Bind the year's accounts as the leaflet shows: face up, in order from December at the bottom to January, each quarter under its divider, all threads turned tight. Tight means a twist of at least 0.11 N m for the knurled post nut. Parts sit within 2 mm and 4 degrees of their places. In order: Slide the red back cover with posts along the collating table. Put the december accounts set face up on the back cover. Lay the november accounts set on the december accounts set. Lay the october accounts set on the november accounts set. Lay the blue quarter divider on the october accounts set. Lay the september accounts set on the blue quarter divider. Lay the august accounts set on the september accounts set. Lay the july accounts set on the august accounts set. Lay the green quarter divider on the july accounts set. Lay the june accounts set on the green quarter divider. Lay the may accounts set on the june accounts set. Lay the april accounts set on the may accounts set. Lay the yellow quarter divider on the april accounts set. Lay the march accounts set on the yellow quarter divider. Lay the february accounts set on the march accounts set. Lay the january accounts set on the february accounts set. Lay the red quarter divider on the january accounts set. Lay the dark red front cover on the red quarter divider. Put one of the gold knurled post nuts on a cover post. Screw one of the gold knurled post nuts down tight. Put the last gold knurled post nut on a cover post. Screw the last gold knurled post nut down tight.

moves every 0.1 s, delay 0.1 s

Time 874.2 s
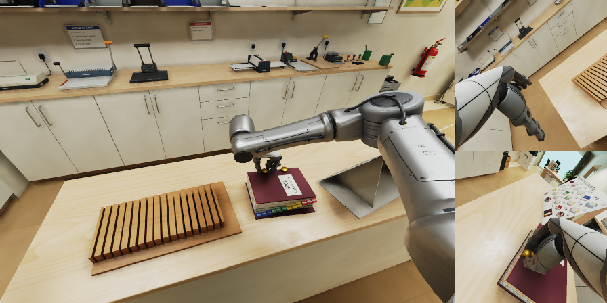C538 R536628383500600501597500524017t516534634i526567635m507567635r489547560e587550341 L358554294500600500521500402104t509510633i525388635m506387635r489387631e346561206 E488538

Rt500513496i499495499m500493497
Rt500504499i500499500m500498499
R501498498499497500500t500499500i500501500m500501500
R500494499499488500500
R500491499500476500500i500501500
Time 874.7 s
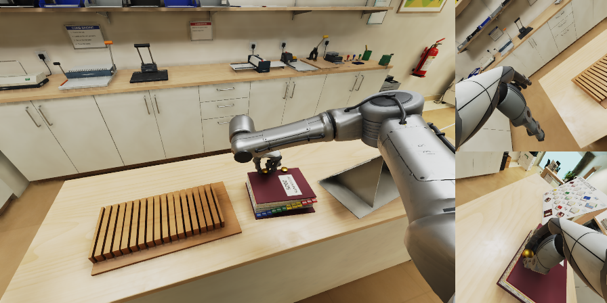C538 R536627383500600499595500531021t516532634i526569636m507569635r489547560e588549340 L358554294500600500521500402104t509510633i525388635m506387635r489387631e346561205 E488538

R500490499501461500500t500499500m500500499
R501492498500450500500t499497500i500503500m500503500e534487484
R502495498500445500500t499495500i500506500m500506500r500498504e540489479
R502498499500444501500t499495500r500499505e543492475
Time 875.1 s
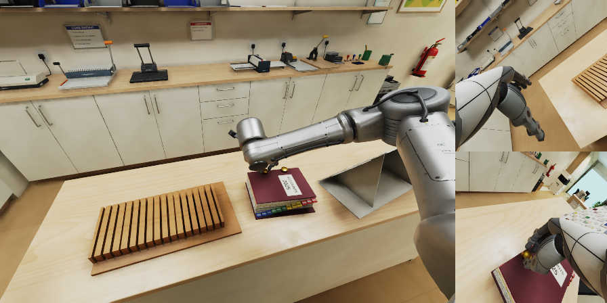C538 R535623383501600499557500582026t515529634i526572635m507572635r489546561e601544335 L358553294500600500521500402104t509510633i525388635m506387635r489387631e346561206 E488538

R502500499500445501500m500503500r500499506
R502499499500446502500r500499506
R503499499500448502500r500499505e534492473
R503499499500450502500r500499504
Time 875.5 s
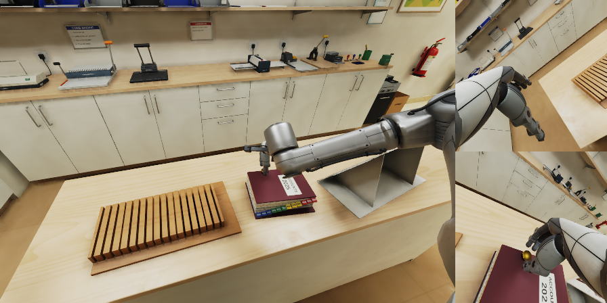C538 R535624383502600499492501600032t515526634i526575635m507575635r489545568e616542324 L358553294500600500521500402104t509510633i525388635m506387635r489387631e346561206 E488538

R502499500500454502500r500499502
R502499500500458502500e503480493
R501499500500463502500
R501498500500467501500
